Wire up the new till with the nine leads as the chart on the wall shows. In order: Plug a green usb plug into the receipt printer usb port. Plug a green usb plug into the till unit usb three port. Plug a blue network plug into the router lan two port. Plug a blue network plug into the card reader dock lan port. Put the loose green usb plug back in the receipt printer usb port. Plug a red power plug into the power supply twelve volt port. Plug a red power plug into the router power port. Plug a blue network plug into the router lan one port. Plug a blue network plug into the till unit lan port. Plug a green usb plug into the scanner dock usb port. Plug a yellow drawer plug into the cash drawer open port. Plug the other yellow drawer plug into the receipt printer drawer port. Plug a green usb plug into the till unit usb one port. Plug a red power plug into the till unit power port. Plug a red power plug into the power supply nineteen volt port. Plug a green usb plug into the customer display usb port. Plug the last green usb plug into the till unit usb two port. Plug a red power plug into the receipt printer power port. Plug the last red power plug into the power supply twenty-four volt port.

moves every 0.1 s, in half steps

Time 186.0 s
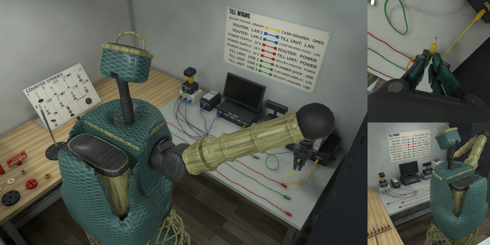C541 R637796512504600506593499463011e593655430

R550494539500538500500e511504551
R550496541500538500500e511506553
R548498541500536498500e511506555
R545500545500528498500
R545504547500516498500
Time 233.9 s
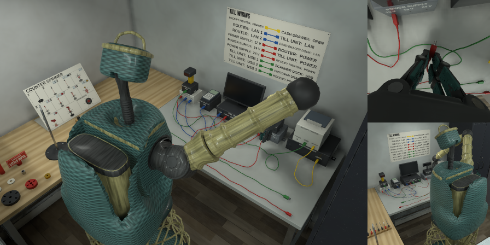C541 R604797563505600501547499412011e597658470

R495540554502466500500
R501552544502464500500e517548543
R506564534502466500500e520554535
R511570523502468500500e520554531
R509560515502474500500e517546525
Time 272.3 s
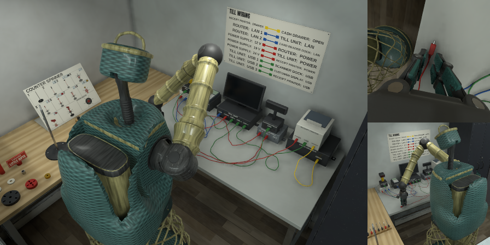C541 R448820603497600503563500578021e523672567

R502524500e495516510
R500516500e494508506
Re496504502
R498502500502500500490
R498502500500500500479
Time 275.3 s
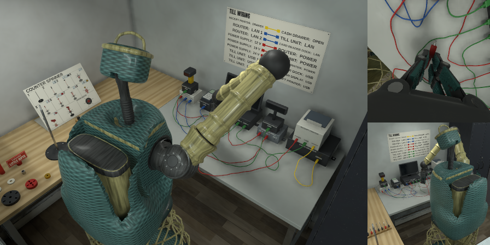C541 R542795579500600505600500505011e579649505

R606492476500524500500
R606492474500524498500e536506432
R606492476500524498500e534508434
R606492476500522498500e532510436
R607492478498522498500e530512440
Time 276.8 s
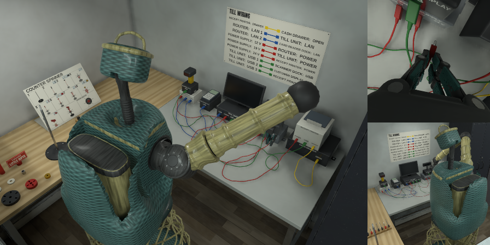C541 R614806565503600503582499443011e600665475

R507564512500514498500
R503550512502510500500e506528534
R502528508502506500500e505520514
hold
hold
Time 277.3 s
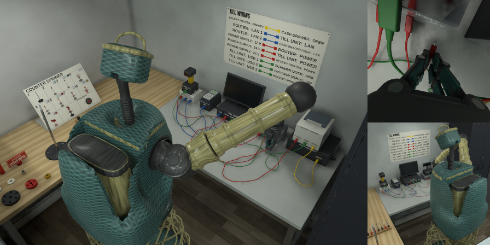C541 R616817567504600504577500436011e601671483

hold
hold
hold
R501502514498500500500
R502502526498502502500
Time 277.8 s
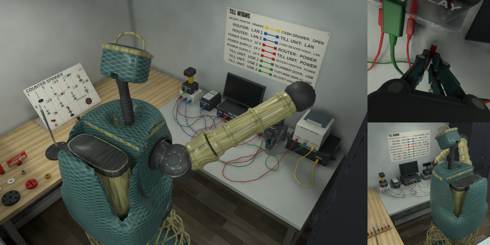C541 R616817569503600503577499436011e601671484

R506502526
R511502521498502500500
R513500519
R511500521
R511500519
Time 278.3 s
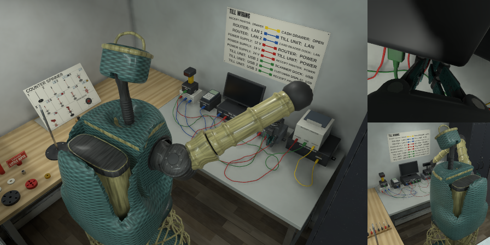C541 R618817574503600501576499435011e601674489

R515500521e506514504
R511500513e504508498
R504500504
R500500502
R500500502502500498500
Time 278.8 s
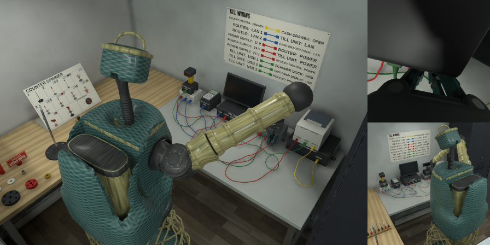C541 R619817575503600501576499435011e601675489

hold
hold
R500498502500500500516
hold
hold
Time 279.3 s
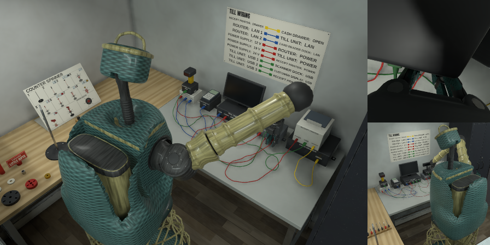C541 R619817575503600502576499435027e601675489

hold
R498490498
R496472496
R495450490
R491430483e495460458
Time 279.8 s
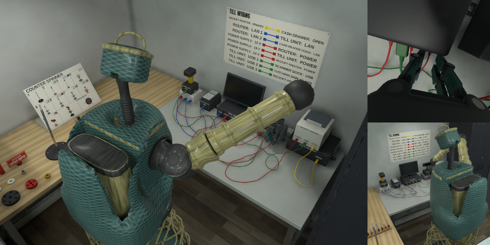C541 R619810573503600502576499435027e600671486

R485418477500500500504e491452445
R480418467e488448439
R469424454498500502511e484448433
R457430441e482448429
R448438433498500502512e480450425
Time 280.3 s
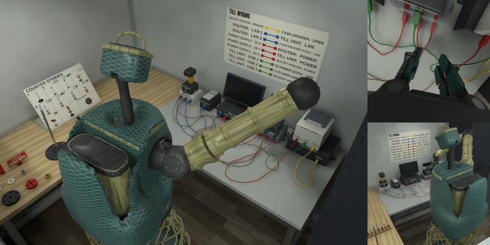C541 R612791563503600502576499435042e596657469

R444442431e478454425
R442444430498500502512e477458422
R442444430496500502500e475462422
R444446431496500502510
R448448435
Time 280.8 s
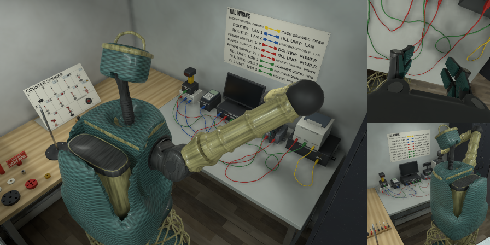C541 R595774543502600502576499436075e589645447

R455456445496500504505e476478434
R464466458e485488449
R478480473e490492467
hold
R498500498
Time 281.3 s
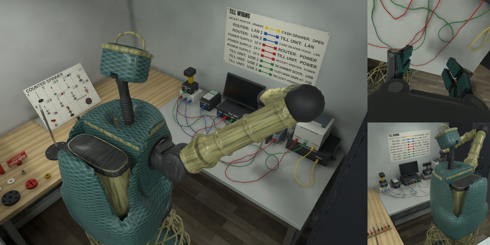C541 R589767535501600500576500435080e584642435

hold
hold
R498500500
hold
hold
hold
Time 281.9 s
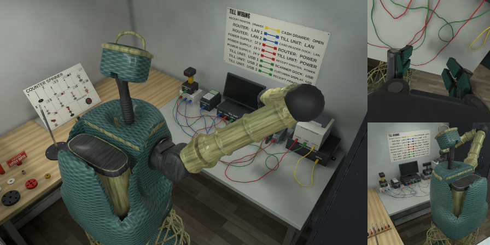C541 R589768535500600500576500435080e584642436

hold
hold
hold
hold
hold
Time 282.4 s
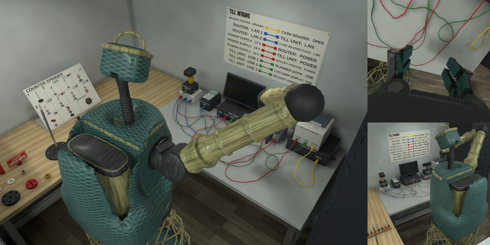C541 R589768535500600500576500435080e584642436

hold
hold
hold
hold
hold
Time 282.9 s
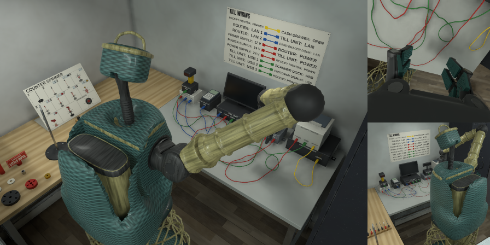C541 R589768535500600500576500435080e584642436

done
